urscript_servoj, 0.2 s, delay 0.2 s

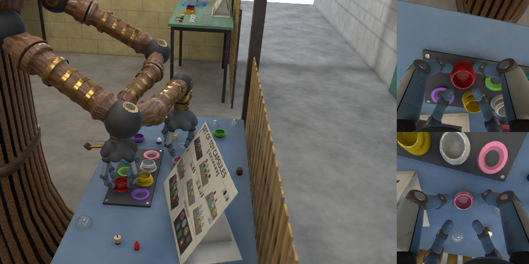R joints 27 64 -98 99 63 -88 17, 601 -3 82, 0 -1 -100, 54 84 -1, 70, tips 0 -45 178, 45 0 179, 0 45 179, -45 0 179. L joints 2 65 -107 105 61 -81 71, 394 -181 46, 0 0 -100, -80 60 -1, 66, tips 0 43 179, 43 0 179, 0 -43 179, -43 0 179. Torso joints 479. Base. Camera 668 -1421 950, 0 87 -49, 100 2 5
servoj([0.4762, 1.1106, -1.7031, 1.7326, 1.0923, -1.5317, 0.3034]) # right
rq_move(164) # right
set_thumb([0.000, -0.045, 0.178]) # right
set_index([0.045, 0.000, 0.179]) # right
set_middle([0.000, 0.045, 0.179]) # right
set_ring([-0.045, 0.000, 0.179]) # right
servoj([0.0386, 1.1413, -1.8634, 1.8257, 1.0694, -1.4189, 1.2444]) # left
rq_move(168) # left
set_thumb([0.000, 0.043, 0.179]) # left
set_index([0.043, 0.000, 0.179]) # left
set_middle([0.000, -0.043, 0.179]) # left
set_ring([-0.043, 0.000, 0.179]) # left
set_torso([0.479])
set_base([0.000, 0.000, 0.0000])

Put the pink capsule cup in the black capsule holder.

servoj([0.4758, 1.1115, -1.7022, 1.7336, 1.0932, -1.5330, 0.3042]) # right
set_index([0.045, 0.000, 0.178]) # right
set_middle([0.000, 0.045, 0.178]) # right
servoj([0.1685, 1.1901, -1.8967, 2.0034, 1.0856, -1.4567, 1.2693]) # left
rq_move(163) # left
set_thumb([0.000, 0.045, 0.179]) # left
set_index([0.045, 0.000, 0.179]) # left
set_middle([0.000, -0.046, 0.179]) # left
set_ring([-0.045, 0.000, 0.179]) # left
set_torso([0.478])
set_base([0.000, 0.000, 0.0003])
